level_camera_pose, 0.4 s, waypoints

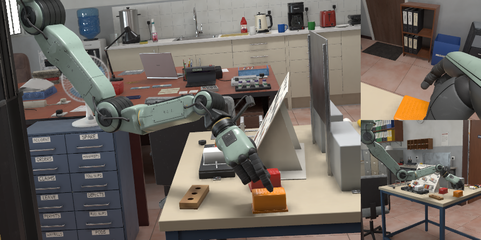R 180 477 1480, 52 85 -3, -6 0 -100, 51, tips 19 8 149, 19 104 150, 8 53 90, -13 49 80. Base. Camera 557, -2 20 98, 100 9 0
R545619620552585497494500400051t500500500i500500500m500500500r500500500 B500500500

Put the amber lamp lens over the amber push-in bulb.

R545627620552585497494500400032t500514500i500486500r500499500
